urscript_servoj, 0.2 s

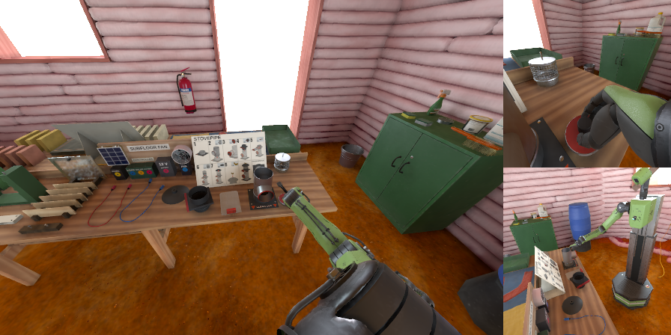R joints 7 39 75 -56 105, 524 -554 47, 53 0 -85, 1 -100 0, 27, tips 15 25 124, 24 67 126, 6 68 125, -10 40 66. Torso joints 721. Base. Head -34 38. Camera 121 -49 729, 65 -44 -62, -56 -83 0
servoj([0.1297, 0.6894, 1.3133, -0.9725, 1.8318])
rq_move(182)
set_thumb([0.015, 0.025, 0.124])
set_index([0.024, 0.067, 0.126])
set_middle([0.006, 0.068, 0.125])
set_ring([-0.010, 0.040, 0.066])
set_torso([0.721])
set_base([0.000, 0.000, 0.0000])
set_head([-0.5971, 0.6637])

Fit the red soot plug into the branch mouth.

rq_move(198)
set_thumb([0.015, 0.029, 0.124])
set_index([0.024, 0.066, 0.125])
set_middle([0.006, 0.063, 0.125])
set_base([0.000, 0.000, -0.0003])
